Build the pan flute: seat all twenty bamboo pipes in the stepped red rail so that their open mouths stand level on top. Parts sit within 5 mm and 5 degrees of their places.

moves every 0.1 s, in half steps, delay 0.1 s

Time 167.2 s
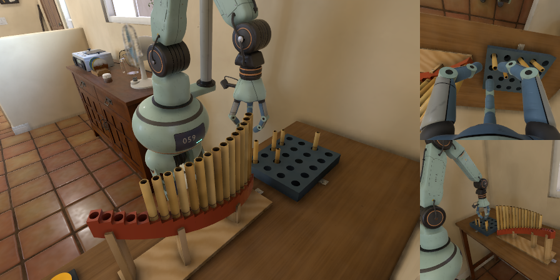C531 R528585407500600500595500532033t500475646i521512646m478512646e485457448

R520530498
R508522499
hold
R500502500500500500500
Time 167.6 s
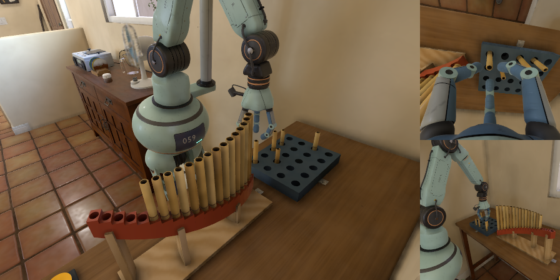C531 R533591407500600500595500532033t500475646i521512646m478512646e492460443

hold
hold
R500510498
R502522496
R502534496
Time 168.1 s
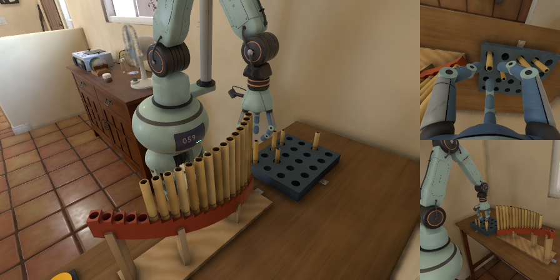C531 R532593407500600500595500532033t500475646i521512646m478512646e492461442

R502540498
R500534500
R500522500
R500510500
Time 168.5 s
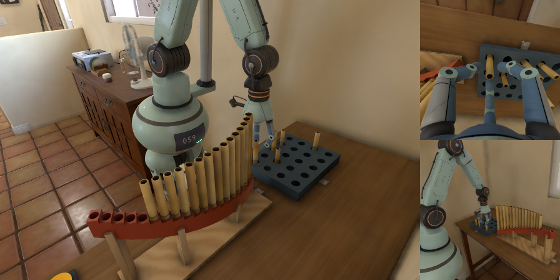C531 R533600406500600500595500532033t500475646i521512646m478512646e497465438

hold
hold
hold
Rt500511500i491495500m510494500
hold
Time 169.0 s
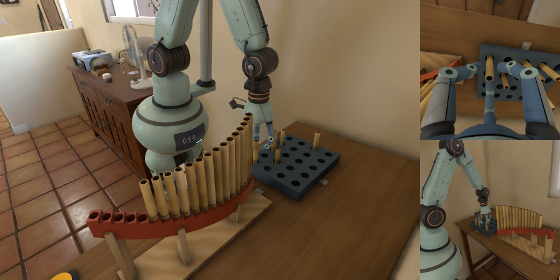C531 R533601406500600500595500532033t500476646i521512646m479512647e498465437

Rt500511500i490494500m510495500
Rt500503499i495497498m506497497
Rt500502500i497498500m503499500
Rt500505497i493496496m508496496
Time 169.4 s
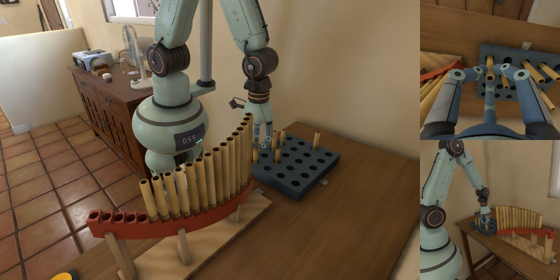C531 R533601406500600500595500532012t500486646i513507646m488507646e498465437

Rt500512495i486492492m515491492
Rt500517491i479488486m521488486
R500492500t500516491
R500480500i481489487
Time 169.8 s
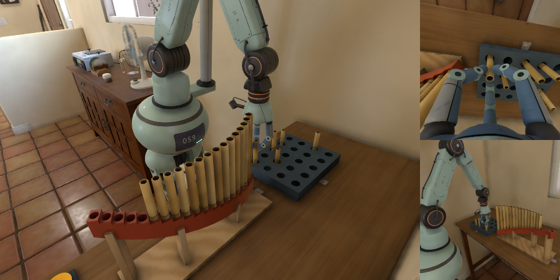C531 R533600406500600500595500532008t500487646i511507646m490507646e497465438

R498462500m518487487
R500442500
R491434505
R475438514
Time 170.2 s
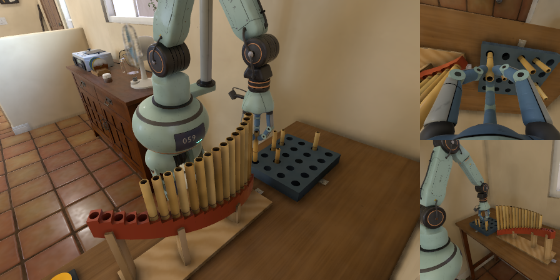C531 R533591407500600500595500532008t500488646i510507645m490506646e493461442

R450444515
R427448509
R410452495i483488488
R404456478
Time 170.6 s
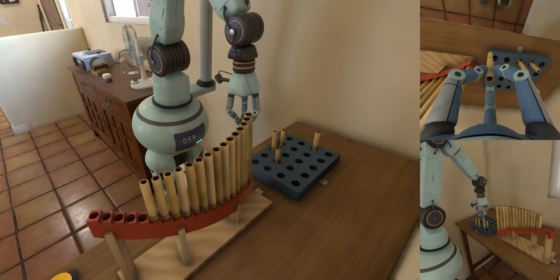C531 R520579409501600500595499532008t500488646i510507645m490506646e480455452

R408460459
R416464439
R423466424
R430468415
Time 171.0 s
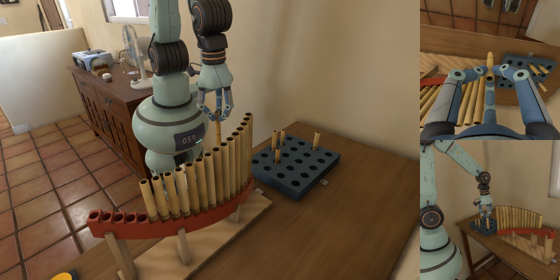C531 R499569396501600500595499532008t500487646i511506645m490506646e472452459

R437470411
R441470410
R441470406i483488488m517486487
R441470406
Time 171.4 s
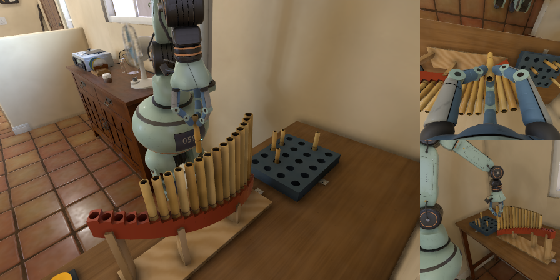C531 R486562377501600500595499532008t500487646i511506645m490506646e472454450

R443470406
R445470408
R445470408
R445472406
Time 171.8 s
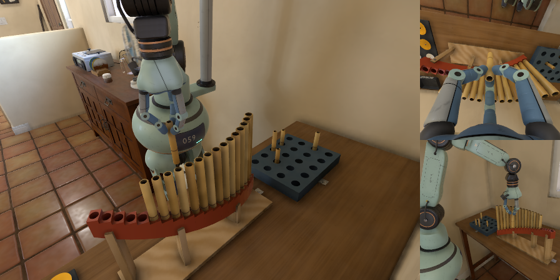C531 R473555357500600500595500532009t500487646i511506645m490505646e471458437

R447472404
R451474405500502500500
R457476405
R471484413
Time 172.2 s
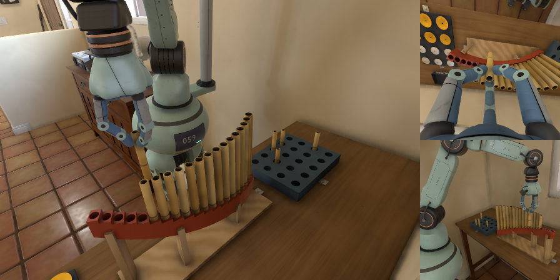C531 R464550339500600501595499531009t500487646i511506645m490505646e468464424

R487492426
R506504440
R514512461t500516491i484487488
R512518479
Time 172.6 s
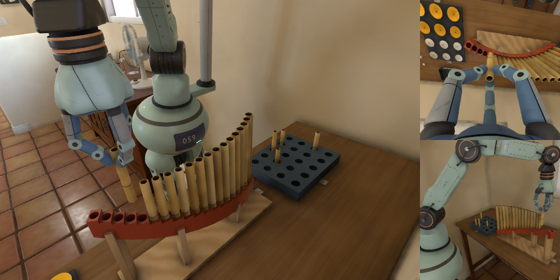C531 R462550323500600501595500531009t500487646i511506645m490505646e466475409

R507514493
R502510498
hold
hold
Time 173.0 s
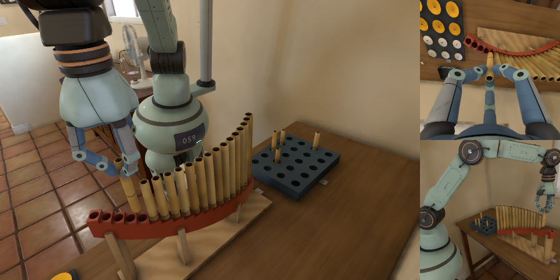C531 R463552322500600500595500531009t500487646i511506645m490505646e466477408

R500500502
hold
hold
R502504500
R506510501498500502500
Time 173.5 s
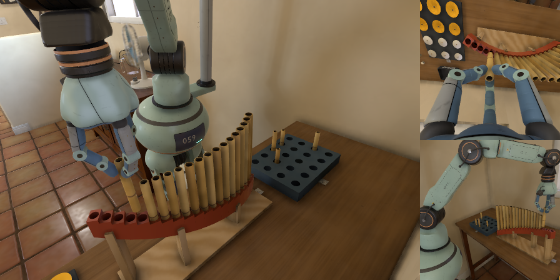C531 R463552322500600500595500531009t500487646i511506645m490505646e466476408

R508510501
R508508501m516486488
R504512500
R502518500
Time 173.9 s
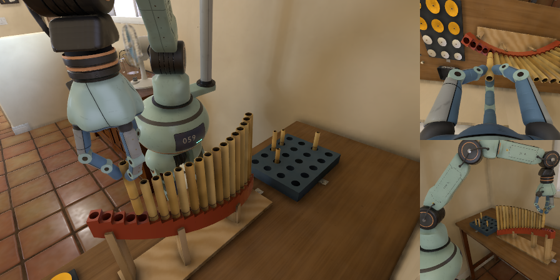C531 R465554323499600499595501531009t500487646i511506645m489505646e467476408

R500520500
R500520500
R500512500
hold
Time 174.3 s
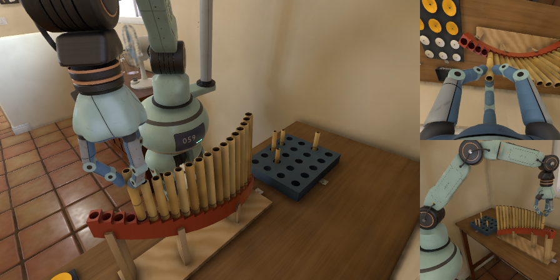C531 R465558323499600499595501531009t500487646i511506645m489505646e467477408

hold
R500506500498500500500
R500516502
R502524502
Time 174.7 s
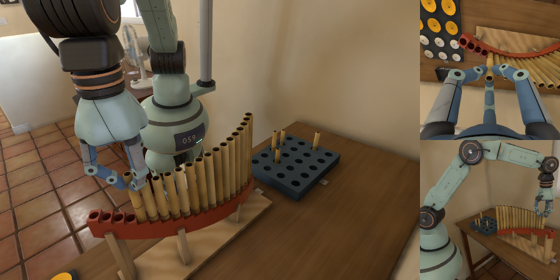C531 R465560323500600498595501531009t500487646i511506645m489505646e467476408

R502528500
R500526500498500502500
R500520500
R500510502500500500500t500517490i485487489
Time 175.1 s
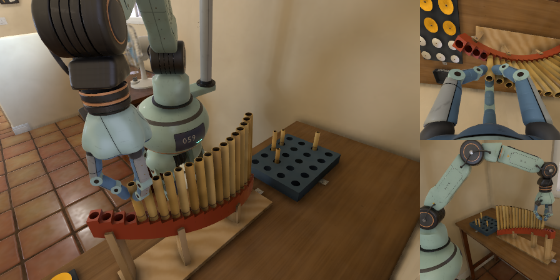C531 R465565323499600498595502531009t500487646i511506645m489505646e467477407

hold
hold
hold
Rt500512494i489491493m512491492
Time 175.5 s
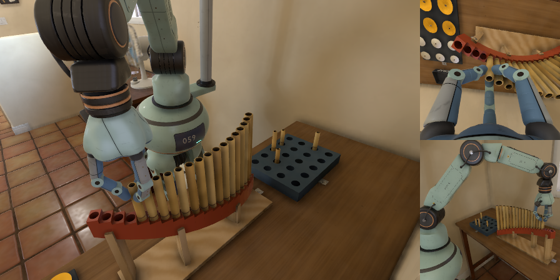C531 R465565323499600498595502531009t500487646i511505645m489505646e467477407

R500500500t500504498i497497498m504497498
R500498500t500499500i501501500m499501500
R500496498t500497500i503502500m497502500
R500484500t500495500i504503500m494503500
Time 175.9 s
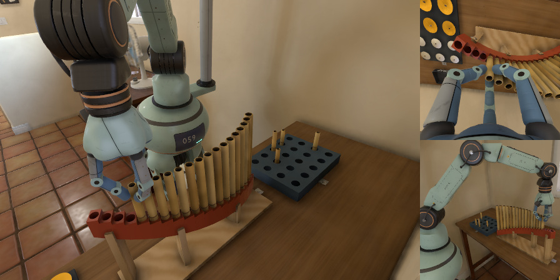C531 R465565323499600498595502531012t500485646i512506646m488506646e467477407

R500472502t500490500i509505500m490506500
R501460506t500492501i507505501m492505501
R505454513
R517460534t500499500
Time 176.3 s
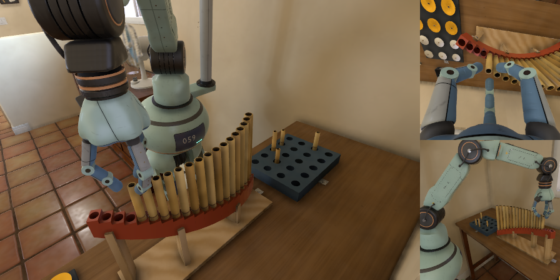C531 R465558324499600498595502531030t500476647i520511646m480511646e467476409

R531474553m500501500
R545486573
R554496588
R559502594
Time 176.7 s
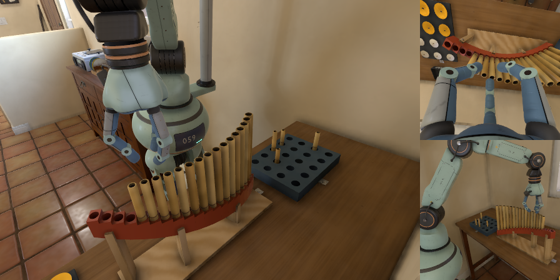C531 R473554336499600497595502531032t500476646i521512646m479512647e470468419

R561506593
R561506593
R561508593
R559508592
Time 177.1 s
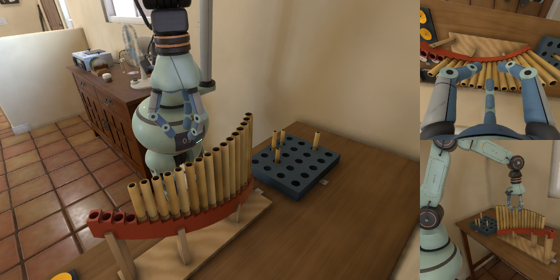C531 R488555359499600497595502531032t500476646i521512646m479512647e474457439

R561508595
R561508593
R561508591502502498500
R559510588
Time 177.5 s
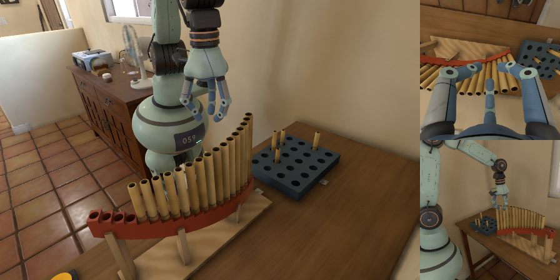C531 R501557380499600497595502530032t500476646i521512646m479512647e474453453

R561512589
R566518585
R570526579
R573538570504500498500
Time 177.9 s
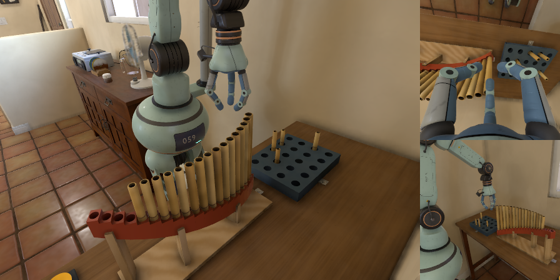C531 R515561399499600498595502530032t500476646i521512646m479512647e472452459

R578548560
R581556552
R581558550
R582562548
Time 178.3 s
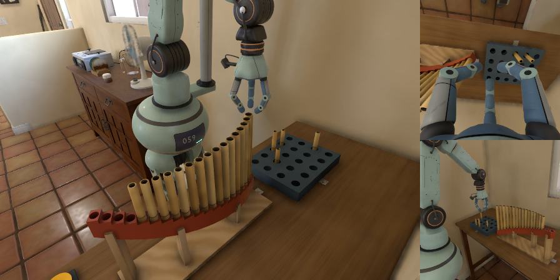C531 R532572411499600499595501530032t500476646i521512646m479512647e480454454

R580564546
R572562539
R563558534
R546554525
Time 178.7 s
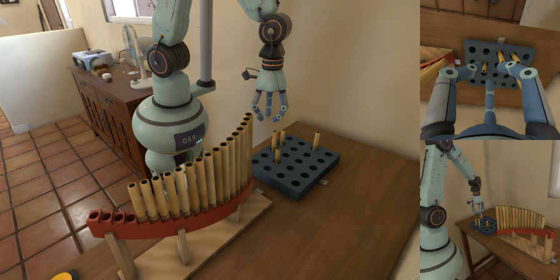C531 R547585420499600499595501530032t500476646i521512646m479512647e495460449

R530548517
R517534508
R508522503
R500510500
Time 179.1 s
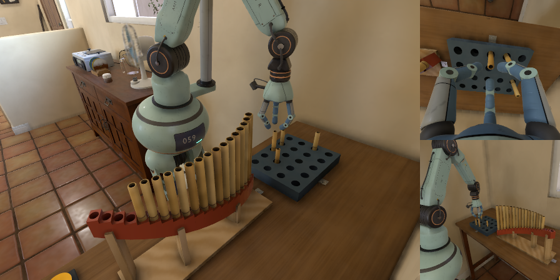C531 R551593423500600500595501530032t500476646i521512646m479512647e502463446

R500504500
hold
hold
R500510500
R502520500
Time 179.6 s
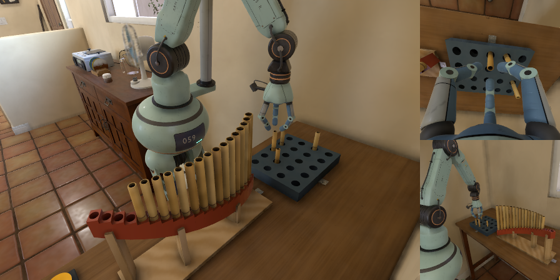C531 R552594423500600500595500530032t500476646i521512646m479512647e502464446

R502532500
R502538500
R500530500
R500520500
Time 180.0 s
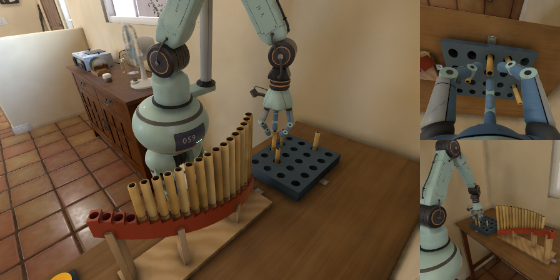C531 R552601423500600500595500530032t500476646i521512646m479512647e507467444

R500510500
hold
hold
hold
Rt500511500i490494500m510494500
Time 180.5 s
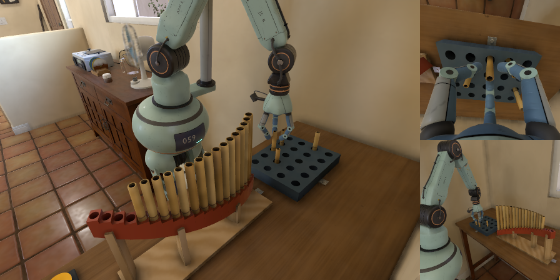C531 R552603423500600500595500530032t500476646i521512646m479512647e508468443

hold
Ri493496500m507496500
Rt500505498i493496497m507496497
Rt500510495i487492492m514492492
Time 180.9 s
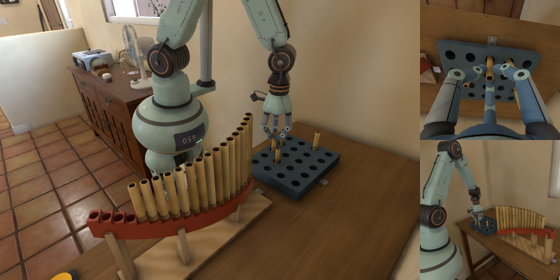C531 R552603423500600500595500530012t500486646i512507647m488507647e508468443

Rt500515491i480488486m521488486
R500492500t500516492i480489487
R500480500i482489488
R500462500t500515492
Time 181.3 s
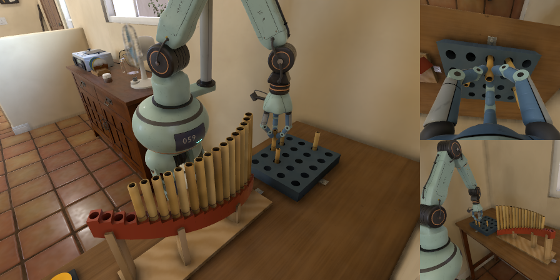C531 R552601423500600500595500530008t500487646i510506645m490506646e507467444

R498442500
R488430495m518488487
R473426487
R452430479
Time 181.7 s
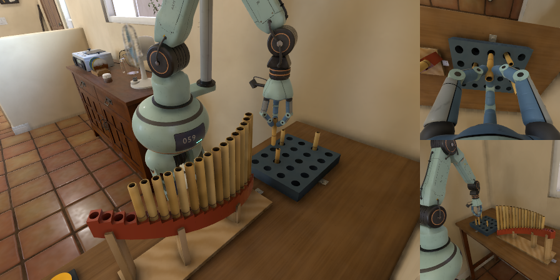C531 R549587422500600499595500530008t500487646i510506645m490506645e496460448

R433432469502502500500
R421436464
R417440462
R416446459
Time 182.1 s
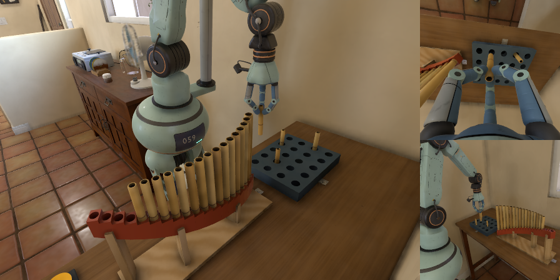C531 R533572414501600500596499529008t500487646i510506645m490506645e480454455

R416450455
R413454447
R415460443500502502500t500516491i483488489m517487488
R418466436
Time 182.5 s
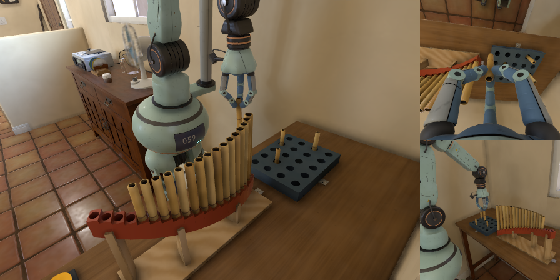C531 R514562403501600501596499529008t500487646i510506645m490506645e471452461

R423472428
R426478420
R428482416
R430484415498502502500
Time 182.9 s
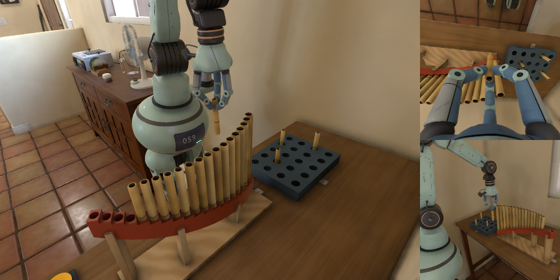C531 R498557387501600501596499528008t500487646i510506645m490506645e471452458

R430484413
R432486413500502502500
R433488411
R433488411
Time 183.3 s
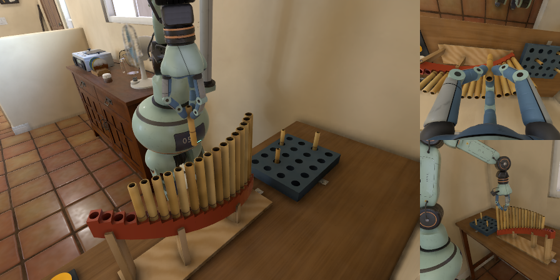C531 R483553368501600501596499527008t500487646i510506645m490506645e472455446

R432488413
R432488413498502502500i484487488
R433488411
R435488409
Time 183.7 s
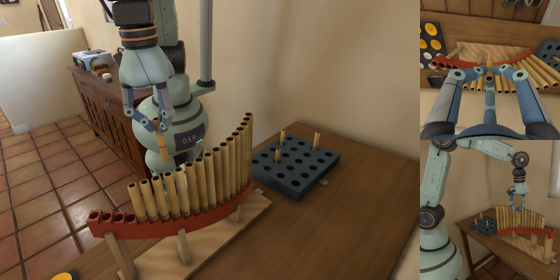C531 R468550349500600500596499526008t500487646i510506645m490506645e469460431

R439488409
R448490412
R464494420
R481500430
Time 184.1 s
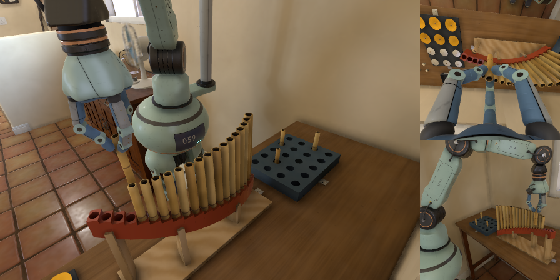C531 R458548332500600500596500526008t500487646i510506645m490506645e465467419

R502508444
R512516463
R512518481
R507514493
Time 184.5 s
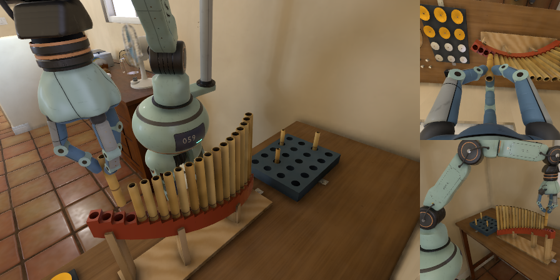C531 R458551321500600500596500526008t500487646i510506645m490506645e464477407

R502508498m516487488
hold
hold
hold
R502506500
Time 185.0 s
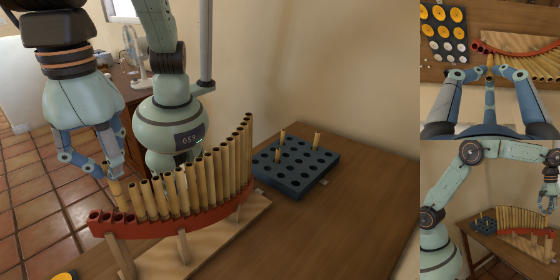C531 R459552321500600500596500526008t500487646i510506645m490506645e464477407

R506512501500500502500
R508512501
R508510501
R504514500
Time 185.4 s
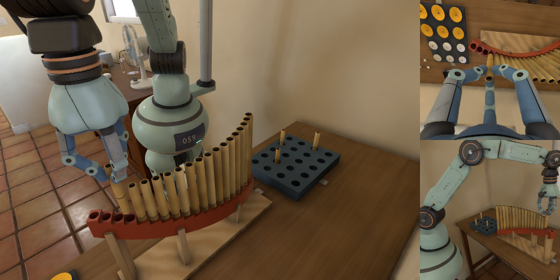C531 R460554321499600500596501526008t500487646i510506645m490506645e465477407

R502518500
R500520500
R500520500
R500512500
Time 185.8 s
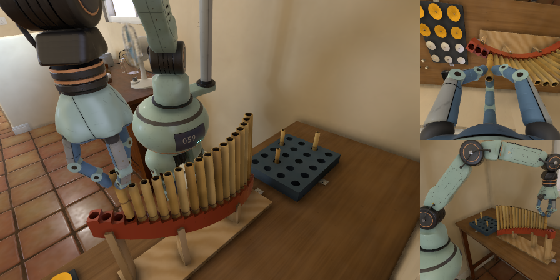C531 R460557321499600500596501526008t500487646i510506645m490506645e465478407

hold
hold
R500506500498500502500
R502514500t500517490i485487489m515487489
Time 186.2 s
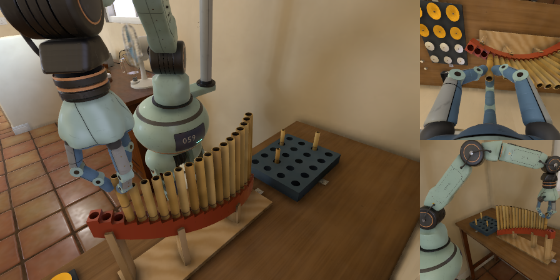C531 R460559321499600500596501526008t500487646i510506645m490506645e465478406

R502524502
R500530502
R500526500500500502500
R500520500
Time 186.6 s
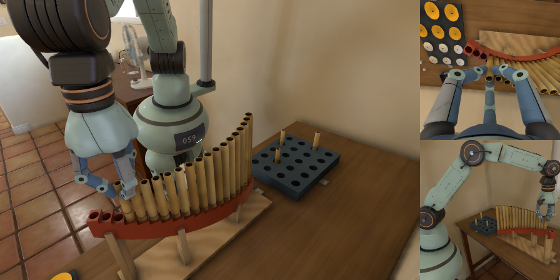C531 R460563321498600499596502526008t500487646i510505645m490505645e466478406

R500510500
hold
hold
Rt500513493i488490492m512490492
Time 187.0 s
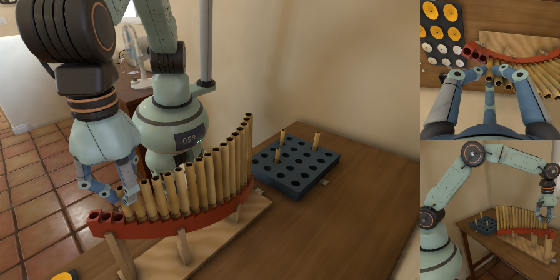C531 R460566321497600498596503526008t500487646i510505645m490505645e466479406

R500502500t500505498i496496498m504496498
R500500500t500499500i501500500m499500500
R500496500t500497500i503502500m497502500
R500484500t500495500i504502500m496502500
R500470500t500490500i510506500m491506500
R504458502t500492501i508505501
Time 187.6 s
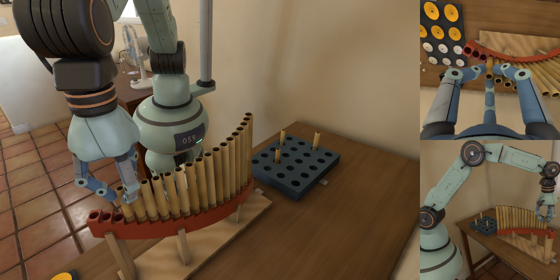C531 R460563321497600499596503526016t500482646i514507646m486507646e466478406

R511452509
R532456521
R555468534m499500501
R576482546500502500500
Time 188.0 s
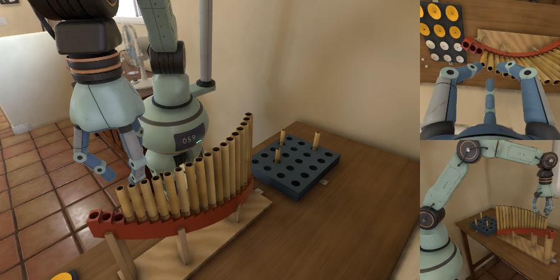C531 R467553326497600498596503526032t500475647i520512646m479512646e469473412

R589490555
R595496560
R593498560502500498500
R593500558
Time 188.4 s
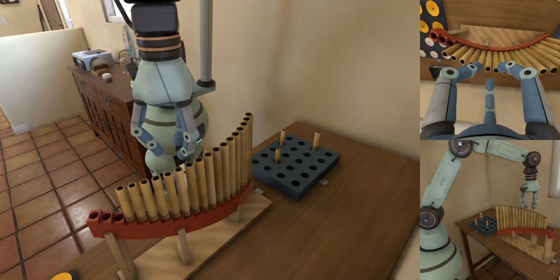C531 R487552338497600498597503525032t500475647i521512646m479512647e476466422

R593502558502502498500
R597504560
R593502558
R593502558
